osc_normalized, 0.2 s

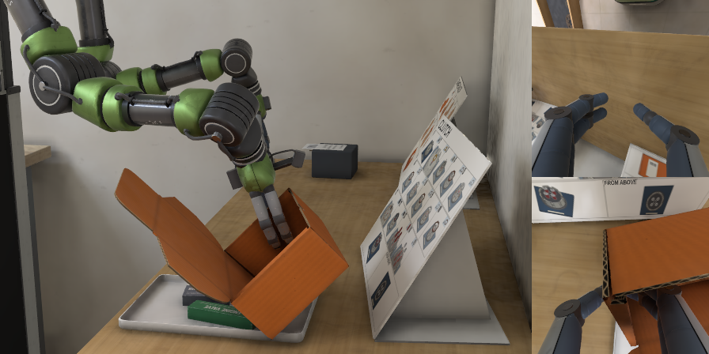R 659 -333 977, 35 3 -94, 19 -98 4, 6, tips 0 -12 144, 12 10 146, -12 12 146. L 500 236 998, 28 -36 -89, 4 93 -36, 35, tips 0 27 145, 12 -25 147, -12 -26 147. Base. Camera 904 -1536 1367, -21 95 -23, 98 22 -1

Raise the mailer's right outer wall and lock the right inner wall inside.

[0.005, -0.009, 0.000, 0.006, 0.011, -0.022, 1.00, 0.000, 0.000, 0.000, 0.000, 0.000, 0.000, 0.000, 0.000, 0.000, 0.000, 0.000, 0.000, 0.000, 0.000, 0.000, 0.45, 0.000, 0.000, 0.000, 0.000, 0.000, 0.000, 0.000, 0.000, 0.000, 0.000, 0.000, 0.000]
